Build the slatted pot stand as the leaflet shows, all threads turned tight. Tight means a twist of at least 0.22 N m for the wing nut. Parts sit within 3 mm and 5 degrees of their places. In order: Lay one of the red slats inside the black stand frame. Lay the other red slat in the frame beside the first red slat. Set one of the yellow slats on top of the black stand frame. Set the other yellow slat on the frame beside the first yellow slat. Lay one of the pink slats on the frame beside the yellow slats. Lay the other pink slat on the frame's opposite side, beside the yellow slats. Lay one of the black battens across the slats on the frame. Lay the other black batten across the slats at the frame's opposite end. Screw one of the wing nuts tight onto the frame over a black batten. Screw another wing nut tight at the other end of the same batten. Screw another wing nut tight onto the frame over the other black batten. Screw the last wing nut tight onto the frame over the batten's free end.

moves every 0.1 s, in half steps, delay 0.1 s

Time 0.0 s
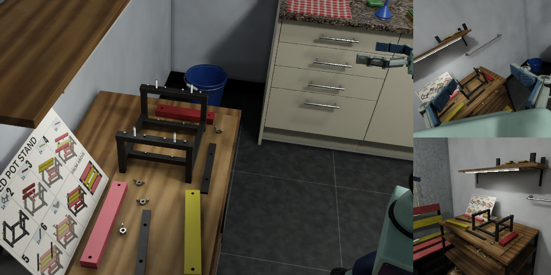C539 R611647527422521558562515577138e681611402

hold
R501488509506496498500
R501470523514492495500
R501452543523486491500
R499436562533480487500
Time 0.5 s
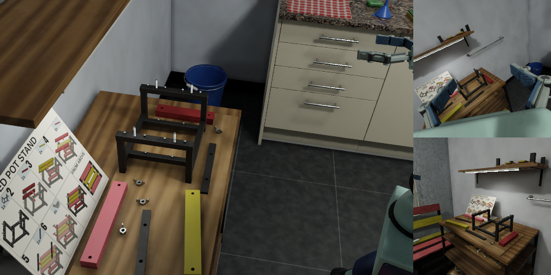C539 R611639534418518554555501583138e683609409

R490434574542476481500
R479440582548474474500
R463458576549476469500
R446476566546480464500
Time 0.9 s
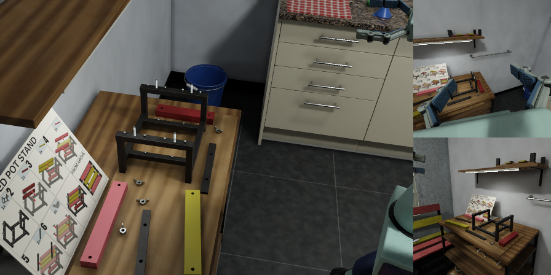C539 R606628549412518544536466587138e682602433

R429500551542482459500
R415522539539484454500
R409550526535488452500
R407572513533492449500
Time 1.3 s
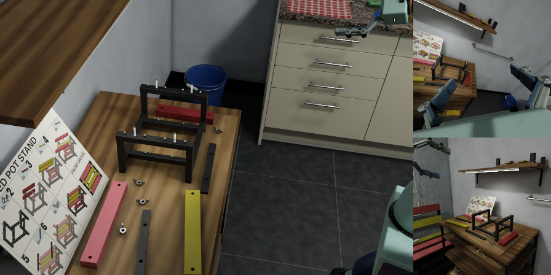C539 R588633558415535540507434575138e668596446

R413594501530494445500
R428612491529498444500
R446618481529500446500
R462618473531498450500
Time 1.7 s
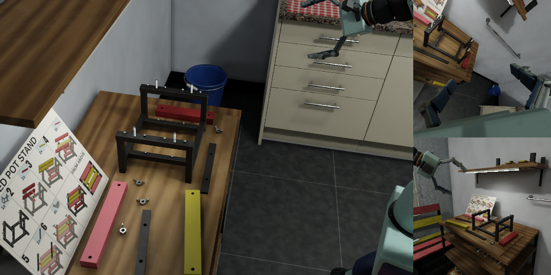C539 R571659556436559549469422554138e654592446

R474612465535494452500
R480598460537488455500
R481580455537480458500
R480560453536472464460
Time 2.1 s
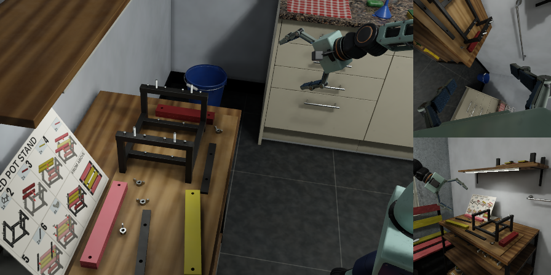C539 R567677548449562559442424530138e648592444

R479544456533466463460
R477528463528464464460
R477520474522466465460
R479514483516470470460
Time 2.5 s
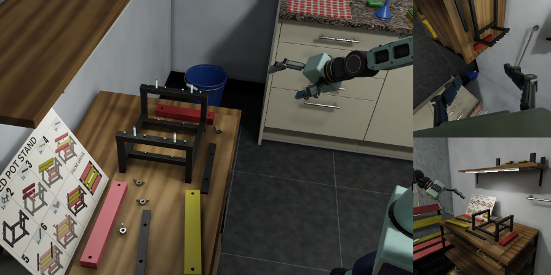C539 R562685540450562560420440496101e644591442

R485508493511478473460
R488508496507482476469
R489508498506482474500
R488510501505482472500
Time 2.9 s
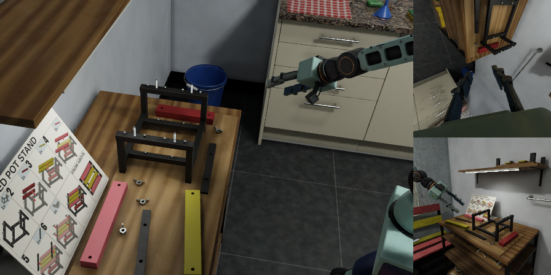C539 R559687539454568557412458478055e639591442

R487514506504478463500
R486520512503472454500
R486524512499468452500
R486528507493466451500
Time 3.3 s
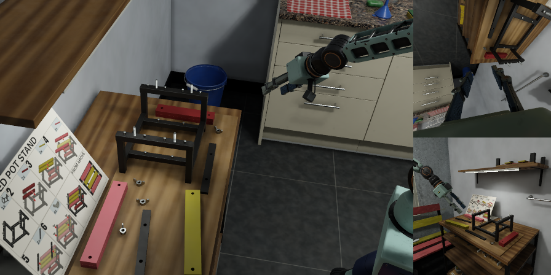C539 R557691541467580550410487459055e634592451

R484528501488464450500
R482530495483462454500e465520577
R484530487476458458500e469526582
R486526480471458462500
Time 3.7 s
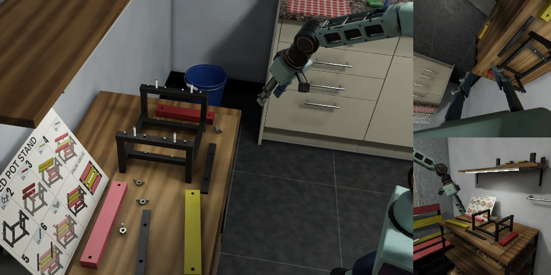C539 R553697540485594531426510434055e626596467

R487518475468460471500
R492512474468462478500
R498506479472468483500
R499502484479478490500
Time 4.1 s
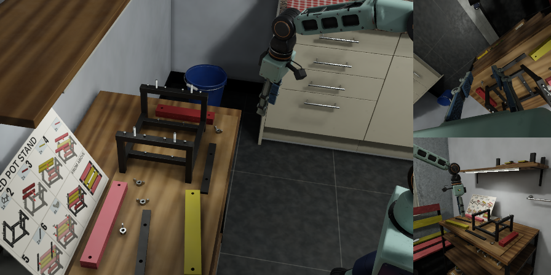C539 R551700535498600506449504414055e620603481

R500500490487488495500
R502498496494494499500
R500500500
hold
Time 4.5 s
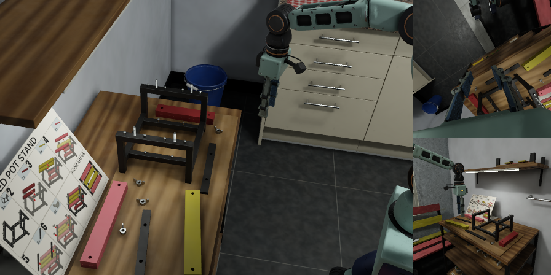C539 R551699534500600500455500411055e619605484

hold
B501499501
B503496502
B506492504
B509488506
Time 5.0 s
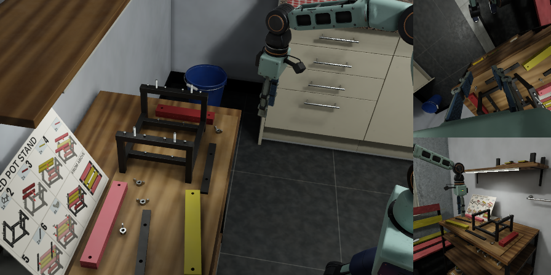C539 R550699536500600500456500410055e619605486

B512485507
B515481509
B518478511
B521475513
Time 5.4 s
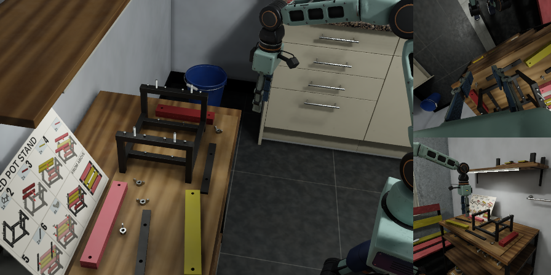C539 R545699543500600500458500409055e615605495

B523472515
B524470515
B526468516
B528466518
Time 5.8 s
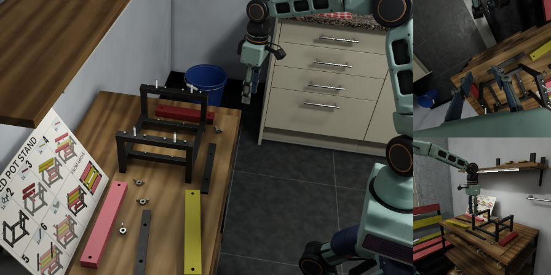C539 R537699554500600500462500407055e609605510

B530464519
B530464519
B530464518
B530463519
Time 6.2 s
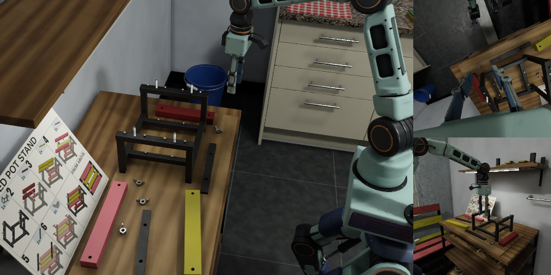C539 R525699568500600500468500405055e599605528

B531463519
B531463519
B530463518
B528465518
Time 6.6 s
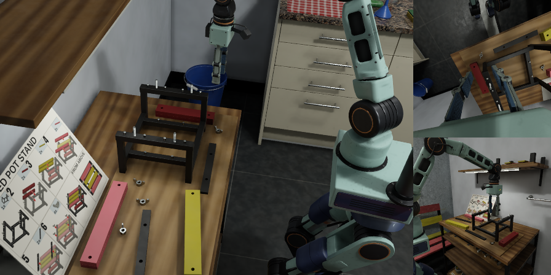C539 R512699581500600500473500404055e589605545

B526468517
B526469516
B524471515
B521474514
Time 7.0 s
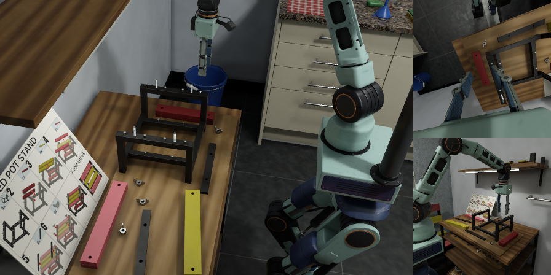C539 R501700591500600500478500402055e580605560

B519476512
B517479510
B513483508
B510487507
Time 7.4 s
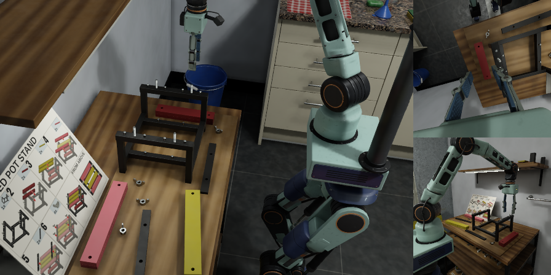C539 R494700598500600500481500402055e573605569

B508491505
B505495503
hold
hold
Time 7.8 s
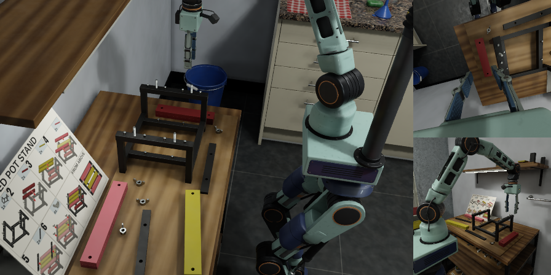C539 R491700600500600500482500402055e571605572

hold
hold
E501503
E509521
E522550
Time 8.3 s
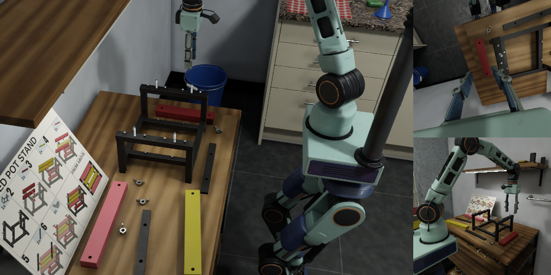C539 R491699600500600500482500402055e571605571

E533575
E537583
E530568
hold
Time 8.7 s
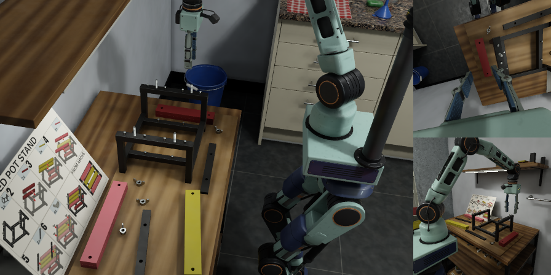C539 R491699600500600500482500402055e571605571

hold
hold
hold
hold
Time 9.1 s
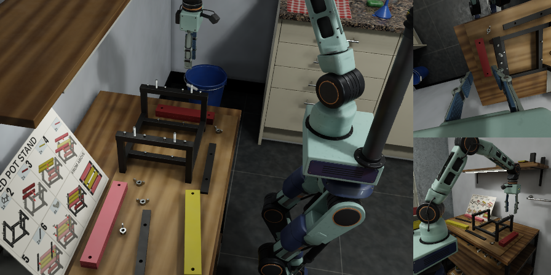C539 R491699600500600500482500402055e571605571

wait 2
R492498501
R484502502
R476532501
R472564502
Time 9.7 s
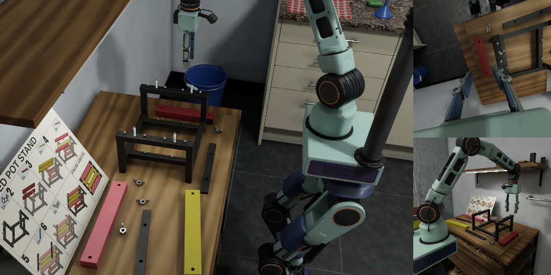C539 R488702600500600500482500402055e568607573

R470586504
R472592504
R474596503
R478598501
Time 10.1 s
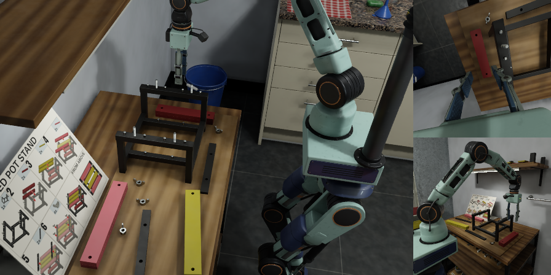C539 R482722601500600500482500402055e559615579

R484584502
R492568501
R496546501
R500530500
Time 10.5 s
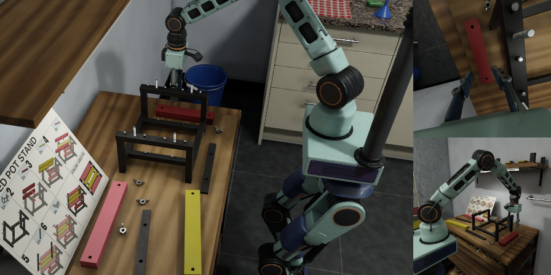C539 R480738601500600500482500402055e552622582

R500516500
hold
hold
hold
R486510502
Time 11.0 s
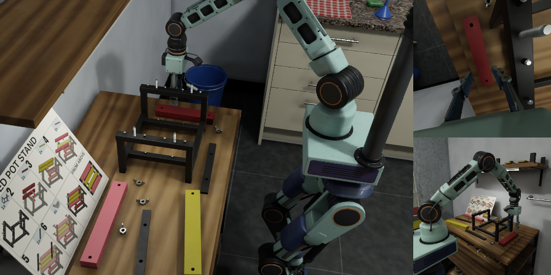C539 R480740601500600500482500402055e552623582

R474520505e479528511
R478532505500500498500e480530513
R490536503e483524510
R498538500e487520506
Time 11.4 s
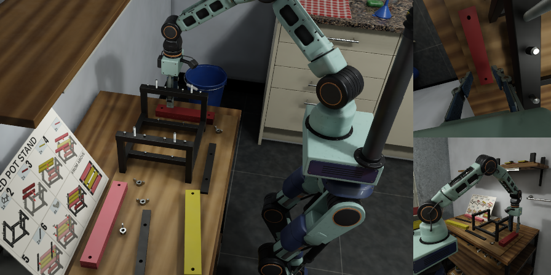C539 R476745602501600500482500402055e547629584

R500536500e489518506
R500530500
R500522500
R500512500
